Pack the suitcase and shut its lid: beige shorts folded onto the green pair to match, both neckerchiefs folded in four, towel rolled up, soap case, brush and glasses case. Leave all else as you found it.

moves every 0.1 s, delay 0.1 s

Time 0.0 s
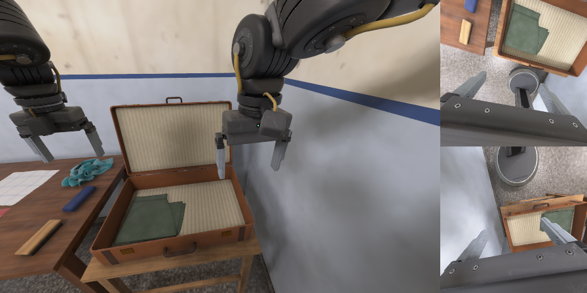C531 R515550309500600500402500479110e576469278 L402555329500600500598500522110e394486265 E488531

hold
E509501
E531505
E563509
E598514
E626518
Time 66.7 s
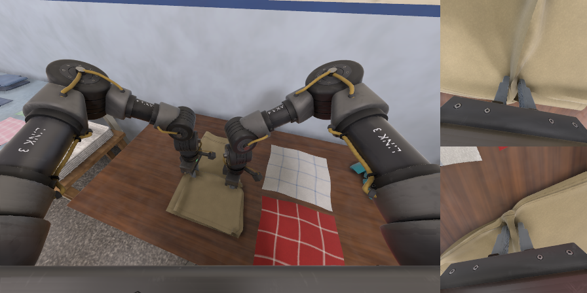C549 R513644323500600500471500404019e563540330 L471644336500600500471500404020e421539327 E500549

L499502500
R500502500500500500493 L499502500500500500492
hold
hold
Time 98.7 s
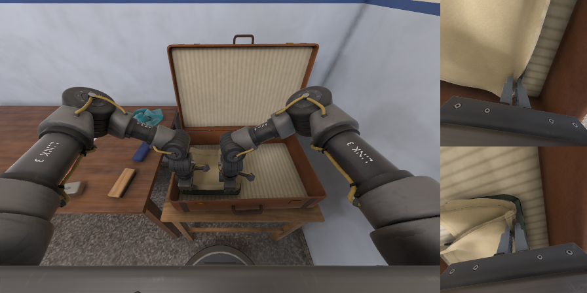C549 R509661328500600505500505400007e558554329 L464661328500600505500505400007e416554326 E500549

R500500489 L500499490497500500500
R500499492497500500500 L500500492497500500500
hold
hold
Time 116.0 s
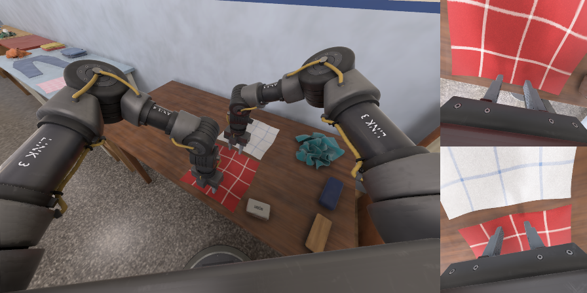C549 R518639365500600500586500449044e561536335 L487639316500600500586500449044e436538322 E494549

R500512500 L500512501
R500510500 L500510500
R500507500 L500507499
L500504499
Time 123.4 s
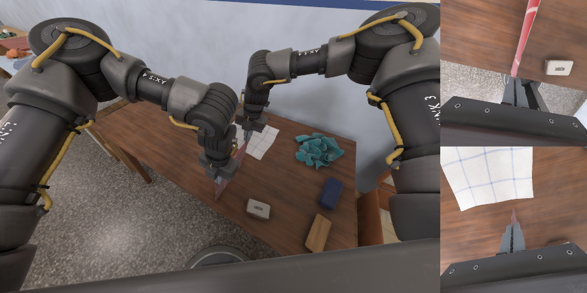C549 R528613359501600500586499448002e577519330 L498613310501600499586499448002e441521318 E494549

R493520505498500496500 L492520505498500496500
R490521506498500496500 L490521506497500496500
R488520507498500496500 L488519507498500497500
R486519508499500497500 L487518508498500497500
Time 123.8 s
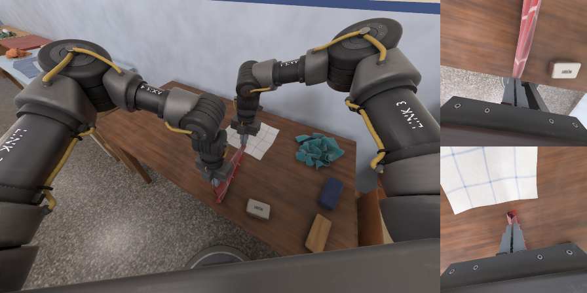C549 R525621361506600496585493448002e569524333 L495621312505600496585493449002e436529320 E494549

R486518509499500497500 L486518508499500497500
R486518508499500498500 L485518509499500497500
R485517509499500498500 L485518509499500498500
R486517509 L486518509499500498500
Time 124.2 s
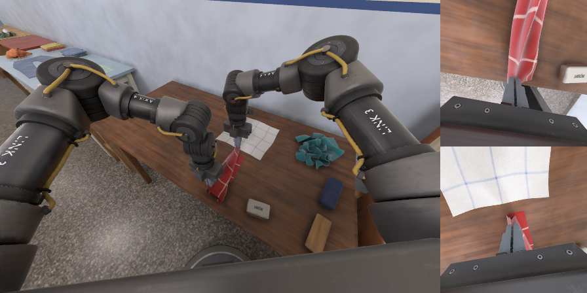C549 R519628364509599494585489449002e558531334 L489628315509599494585489449002e427536321 E494549

R486518509499500498500 L486518509499500498500
R486518509 L485517509
R484517509500500498500 L485517509499500499500
R484517510500500499500 L485517509499500498500e484509498
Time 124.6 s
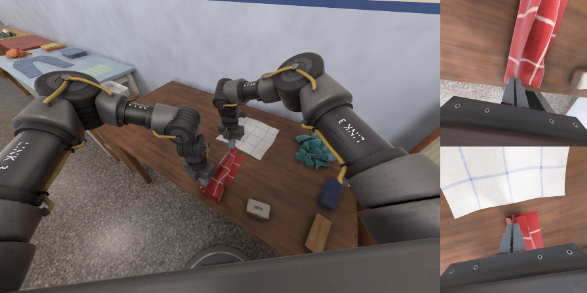C549 R513636368512599493585486449002e546538334 L483635319511599493585487449002e420542321 E494549

R486516509500500499500 L486516509e485510498
R489514507500500499500 L488513507e487508499
R490509506500500499516 L490509505500500500516e491505499
R491505505500500501500 L491505505501500501500
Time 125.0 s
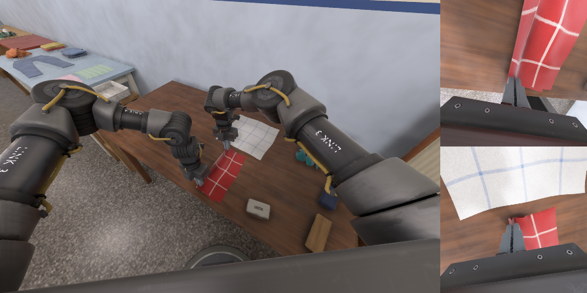C549 R508642372513599492585485449002e535546331 L478642322513599492585485449002e415546320 E494549

R491501505501500502514 L492501505501500502518
R492500505502500503500 L492499506502500503500
R492500505503500504500 L492499506502500504500
R492500506503500504500 L491500505503500504500
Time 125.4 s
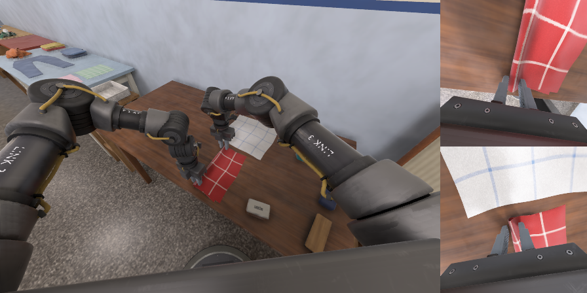C549 R504642374510599494585488449022e531549330 L474642325510599494585488449022e413546320 E494549

R491499506503500504500 L492500505503500504500
R491499505503500504500 L492500505503500504500
R492499505503500505503 L492500505502500504503
R493499505502500504500 L492499504502500504500
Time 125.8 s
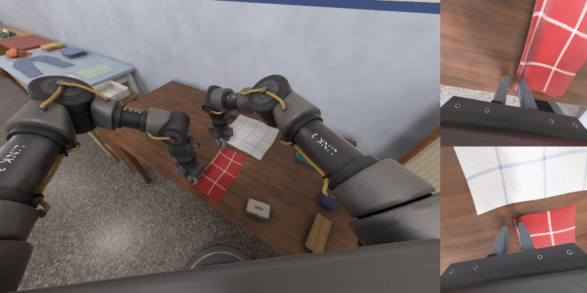C549 R501642376505600498585495448022e533548331 L471642327505600498585495448022e414544320 E494549

R493500504502500504500 L492499504503500505500
R492500504503500504500 L493499504503500505500
R493497504503500504503 L493497504502500504503
R496483503502500503500 L496484503501500503500
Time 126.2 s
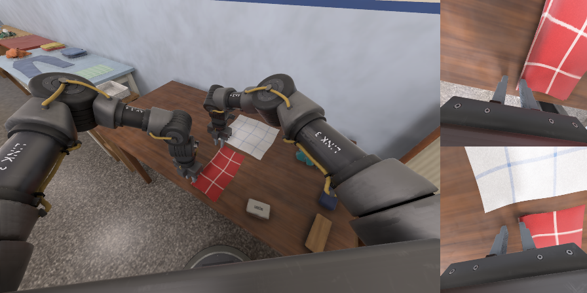C549 R498642378499600501586502448028e535548332 L468642328498600501586502448028e416543320 E494549

R498468501501500502504 L498469501501500502504
R500459500 L500460500
R501460499500500501500 L500460499501500501500e499466494
R500475499 L500475499e501478496
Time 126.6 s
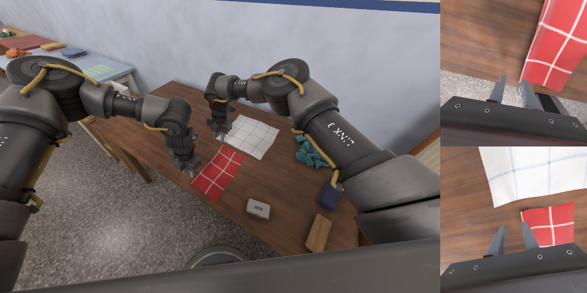C549 R497629378496600503585505448032e539540332 L467629329496600502585505448032e416535319 E494549

hold
R500499501
L500500501
hold
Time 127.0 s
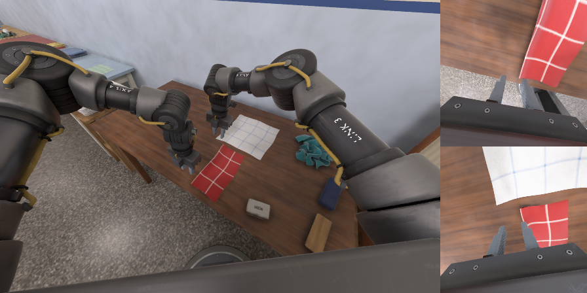C549 R497625378496600502585505448032e540536332 L467625329495600503585505448032e416529318 E494549

R500500499
hold
R500501499
L501500500
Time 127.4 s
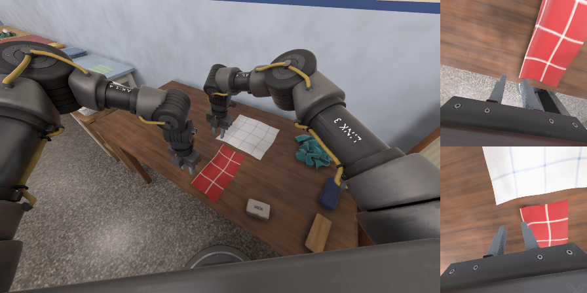C549 R497625378496600502585505448032e540536332 L467625329495600503585505448032e416529318 E494549

hold
R501499500
hold
hold
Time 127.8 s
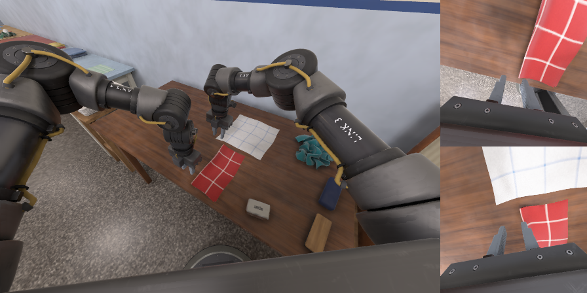C549 R497625378496600502585505448032e540536332 L467625329495600503585505448032e416529318 E494549

R504499497500504500500 L498499501500504500500
R508498493500508500500 L497498501500508500500
R514497489499513500500 L497497502499513499500
R517497485499516500503 L497497504499516499503
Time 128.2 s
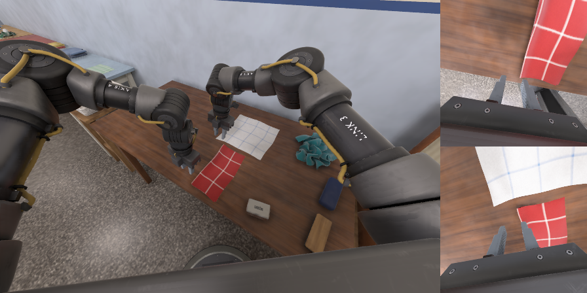C549 R499625376496600503582505442032e543535333 L466624329496600503581505442032e416529318 E494549

R518497484499518499500 L497497506499518499500
R518497483499519499500 L498497505499519499500
R516497482498519499500 L499497505499519499500
R515498482498519499500 L500498506499518500500
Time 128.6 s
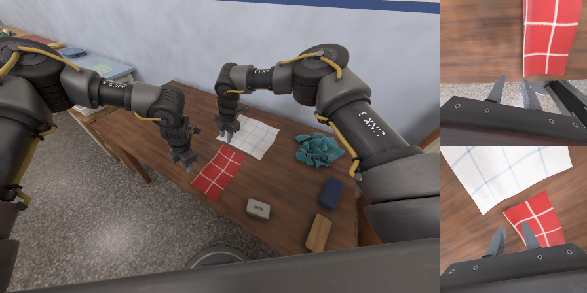C549 R506623370498600503564504423035e554534334 L465623331498600502564503423035e414528317 E494549

R514499482498518499500 L501498507499518500500e502493499
R514499482499519499503e517496500 L502498506499519499503
R513499482499519499500e516493499 L502498506499519499500
R510498482499519500500e513494499 L503499506499519499500
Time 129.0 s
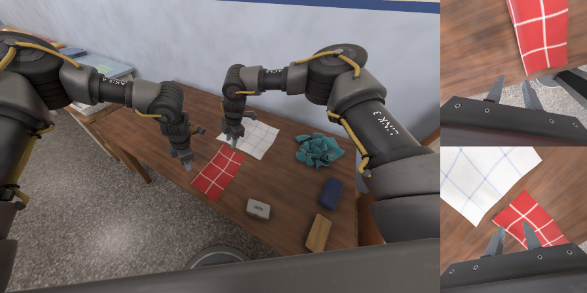C549 R512623363499600501542502409038e562534335 L466623334499600501542501409038e414526317 E494549

R509499481498518501500e516497499 L504500507499519499500
R508500481499518502500e518499499 L506500509500519498500
R507500479500519503500e519497498 L508500511500518497500
R505500476500519503503e518497498 L511500513500518496503
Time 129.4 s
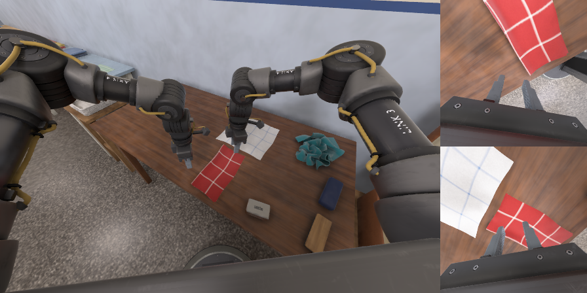C549 R516623355498600501517501401038e569532334 L467623337501600500516499401038e416525317 E494549

R503500473500518503500e516499498 L514501515499518496500
R502501472500518504500e516502498 L515501516499518497500
R501502472500519504500 L517502518500519497500
R501502473500519504500 L518501518500519497500
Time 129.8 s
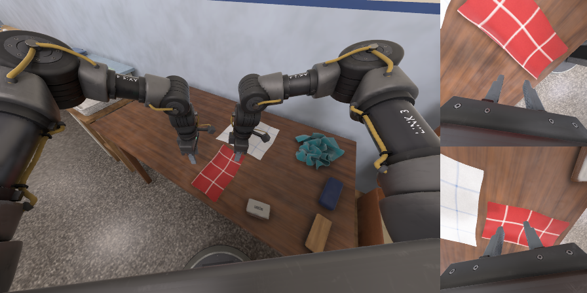C549 R517623345494600503491502400041e577532334 L473623343506600497491498400041e420526318 E494549

R500502473500518503500 L518502516500518496500
R499502475500518503500 L518502515499518496500
R499502479500518504503 L517502512499518496500
R499503483500519504500 L517503509500518496503
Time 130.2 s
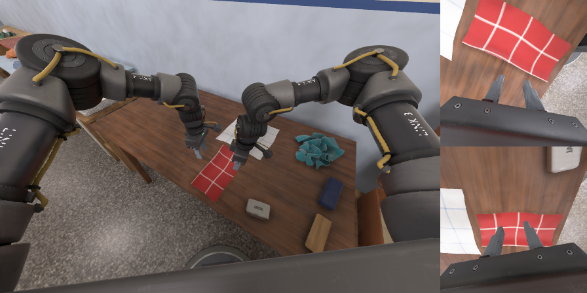C549 R517624334490599506465502406041e580534334 L480624350510599494465498406041e427527319 E494549

R499504489500518503500 L515504504500517497500
R498507494500515503500 L514507499500515497500
R492519501500509502500e493513503 L514518494500510498500
R487531507 L516531490
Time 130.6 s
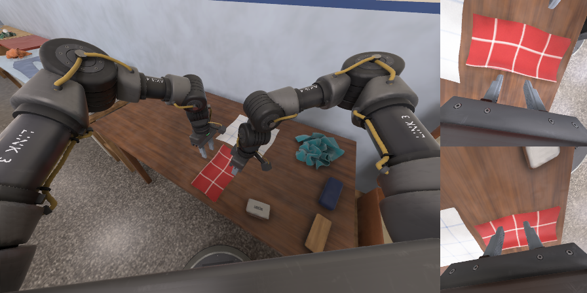C549 R516626331487599509444500417041e581536334 L486626351513599491445500417044e434529320 E494549

R485533511 L515533490
R487528510 L511528492
R492516506 L506516495
hold
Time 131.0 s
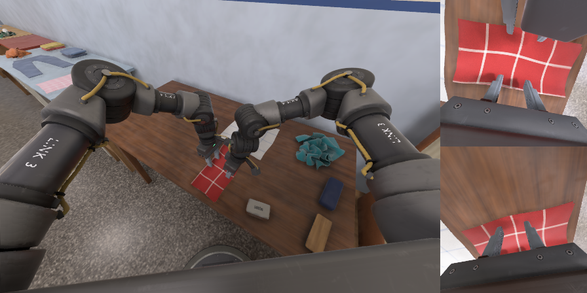C549 R511638334487599508443500418044e576545335 L492638347513599491443500418044e438537321 E494549

hold
hold
L500500500
hold
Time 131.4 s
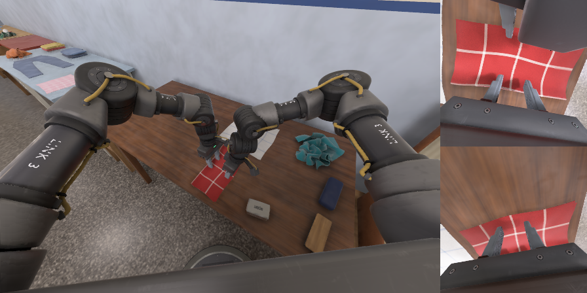C549 R511639334487599509443500417044e575547336 L492639347513599491443500418044e439539322 E494549

hold
R500499500 L500500500
hold
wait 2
R500506501 L500506500
